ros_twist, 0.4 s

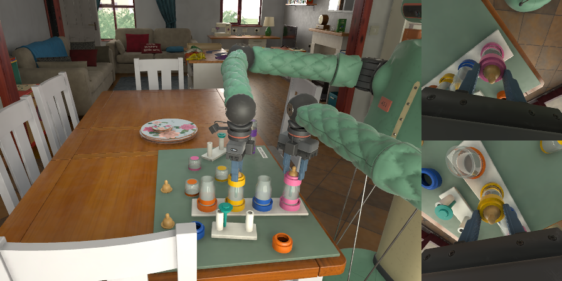R 721 78 919, 0 0 -100, -48 -88 0, 43. L 545 102 919, 1 0 -100, -54 84 0, 44. Base. Camera 958 870 1393, -17 -90 -40, -98 19 1

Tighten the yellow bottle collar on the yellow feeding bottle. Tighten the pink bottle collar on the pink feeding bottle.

right_twist: {linear: {x: 0.002, y: -0.001, z: -0.001}, angular: {x: 0.00, y: 0.00, z: -2.03}}
right_gripper: {position: 0.034}
left_twist: {linear: {x: 0.001, y: -0.001, z: -0.005}, angular: {x: 0.01, y: 0.00, z: -2.07}}
left_gripper: {position: 0.035}
cmd_vel: {linear: {x: 0.000, y: 0.000}, angular: {z: 0.000}}
